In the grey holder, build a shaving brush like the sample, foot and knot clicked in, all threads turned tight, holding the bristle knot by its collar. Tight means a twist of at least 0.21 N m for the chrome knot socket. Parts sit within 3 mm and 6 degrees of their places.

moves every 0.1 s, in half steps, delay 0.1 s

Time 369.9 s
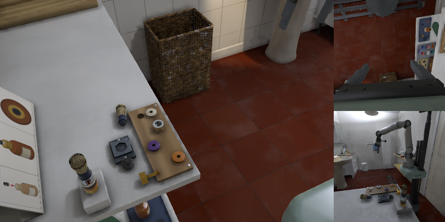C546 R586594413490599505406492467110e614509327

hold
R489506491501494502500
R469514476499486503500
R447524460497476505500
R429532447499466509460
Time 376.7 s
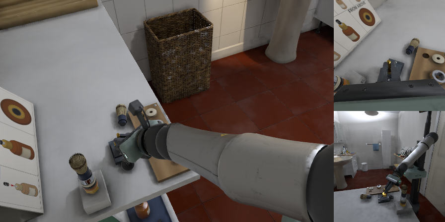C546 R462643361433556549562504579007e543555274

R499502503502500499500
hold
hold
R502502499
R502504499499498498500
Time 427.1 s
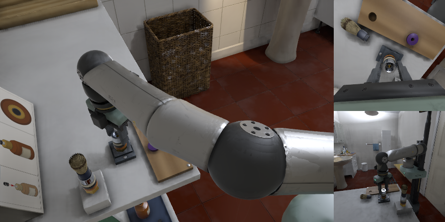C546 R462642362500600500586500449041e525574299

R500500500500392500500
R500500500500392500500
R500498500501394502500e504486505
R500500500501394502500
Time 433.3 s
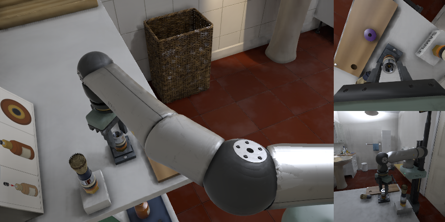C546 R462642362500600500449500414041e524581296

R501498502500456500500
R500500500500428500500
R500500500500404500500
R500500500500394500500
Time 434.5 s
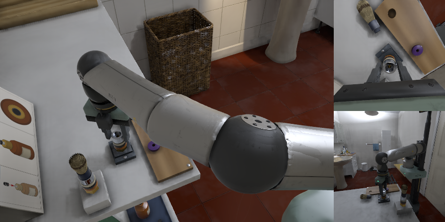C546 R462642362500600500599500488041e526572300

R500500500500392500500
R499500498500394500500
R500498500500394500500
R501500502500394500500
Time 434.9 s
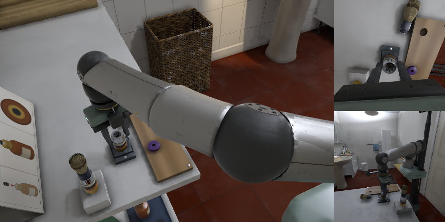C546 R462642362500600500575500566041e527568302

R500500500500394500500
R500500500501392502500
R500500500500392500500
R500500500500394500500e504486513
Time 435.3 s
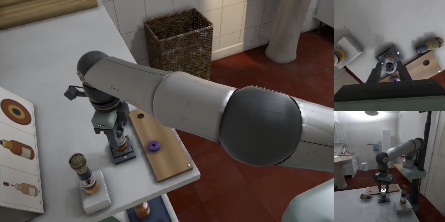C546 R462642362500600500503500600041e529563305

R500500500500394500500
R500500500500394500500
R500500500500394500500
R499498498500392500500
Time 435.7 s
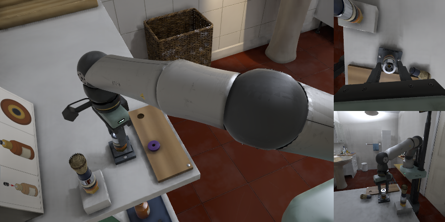C546 R462642362500600500429500570041e530560308

R500498500500394500500
R501500502498394501500
R500500500500398500500
R500500500500418500500
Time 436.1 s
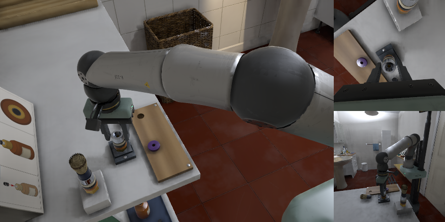C546 R462642362500600500400500494041e532556313

R500500500500444500460e502496506
R500500500500472500500
hold
hold
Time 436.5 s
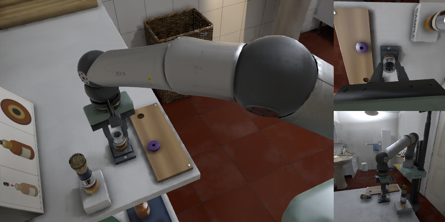C546 R462642362500600500413500451032e533554315

R499500498500504500500
R500500500500522500500
R500502500499546498500
R499502498499576498500
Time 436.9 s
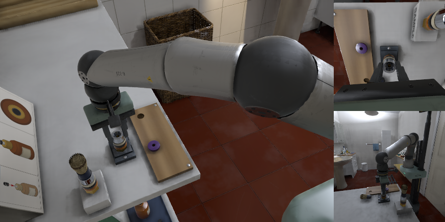C546 R462642362500600500408500462032e533555314

R499502498500602500500
R499502498500614500500
R499502498500614500500
R499502498500614500500
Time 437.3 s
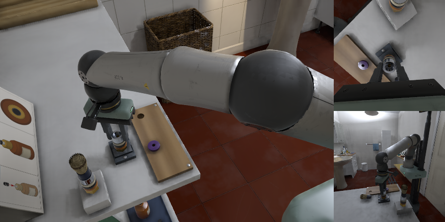C546 R462642362500600500404500527032e531557311

R499502498499614498500
R497502499499614498500
R497502499500614500500e489528478
R497502499500614500500
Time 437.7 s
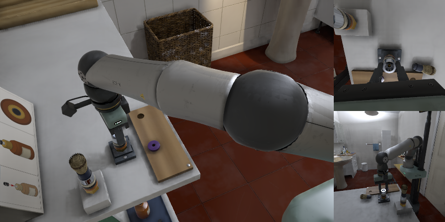C546 R462642362500600500460500592032e530561307

R498502501500614500500
R498502501500614500500
R498502501500614500500
R498502501500614500500
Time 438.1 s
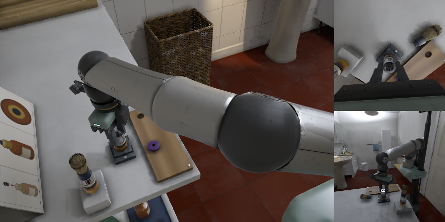C546 R462642362500600500545500589032e528566303

R498502501500616500500
R499502503500616500500
R499502503500614500500
R499502503500614500500e493526490
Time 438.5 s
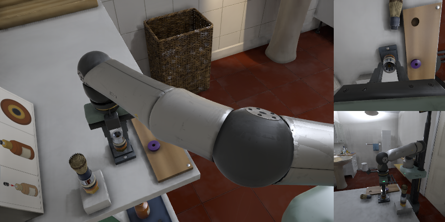C546 R462642362500600500598500521032e526570300

R499502503500610500500
R501502502500590500500
R501502502500566500500
R501502502499556498500
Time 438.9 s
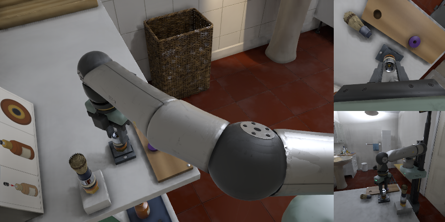C546 R462642362500600500583500445032e525575298

R501502502499554498500
R501502502500554500500
R500502500500550500500
R498502501500532500500
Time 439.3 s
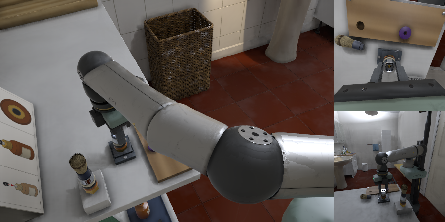C546 R462642362500600500553500415032e525576298

hold
hold
R500500500500500500500
hold
hold
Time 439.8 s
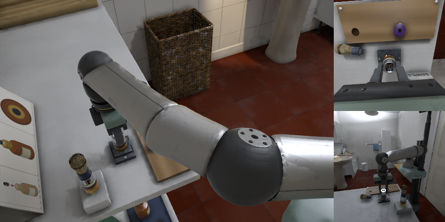C546 R462642362500600500542500409031e525577298

hold
R500500500500500500514
hold
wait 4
R498478501
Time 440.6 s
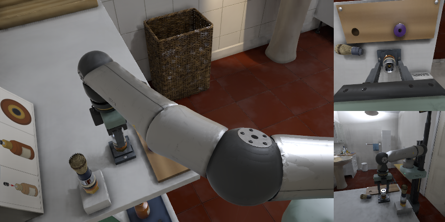C546 R462642362500600500541500409045e525577298

R499458503500498500505
R498460513501480497500
R495474525502460493500
R496492535501448491500
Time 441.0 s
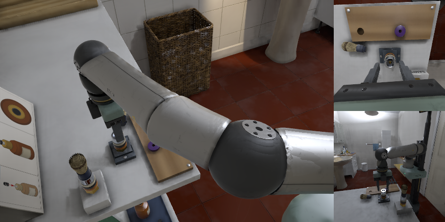C546 R462636363501600500547500412050e525574300

R496506539501442491500
R494514540499440490500
R494516540499440490500
R494514542497442490500
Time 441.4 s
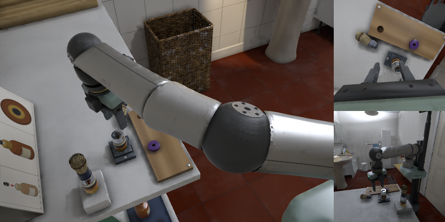C546 R460636372508600502580495440050e524576310

R494514540496442489500
R494516542496442489500
R496516539494444489500
R495514537495450491500
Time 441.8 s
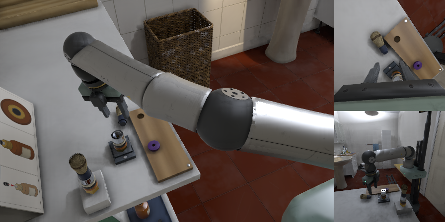C546 R459639381515599505597486482050e523581323

R496514533495456491500
R495512525496470495500
R497510518497482497500
R498504507
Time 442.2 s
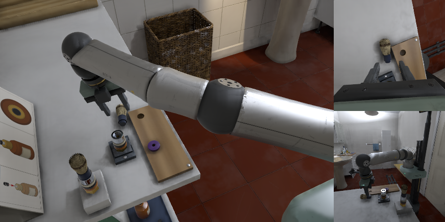C546 R458642388519598507597480514050e524587336

R499502503500498500500
hold
hold
R503518501
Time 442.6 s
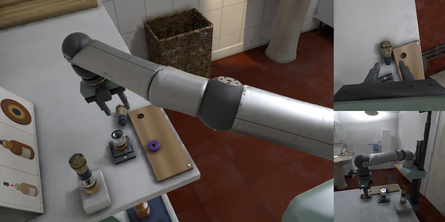C546 R458643389520598507596479519050e524589338

R504536501
R503544501
R503544503500498500500
R503536503
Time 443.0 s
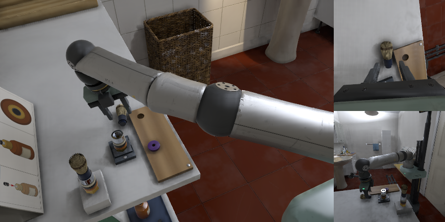C546 R459649389520598507596479519050e523591336

R502524499
R502512499
hold
hold
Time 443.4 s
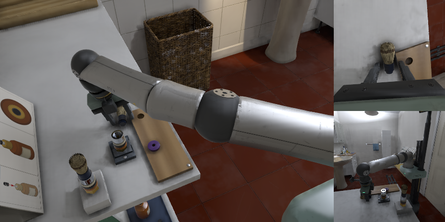C546 R459655390520598507596479519050e523593334

R500498500502500499460
R500500500500500500460
R499500498500500500461
hold
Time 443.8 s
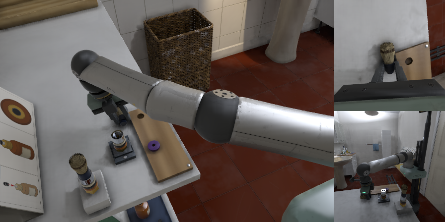C546 R460655390520598508596479519026e523593334

hold
hold
R500476500501498504500
R499452498501496508500
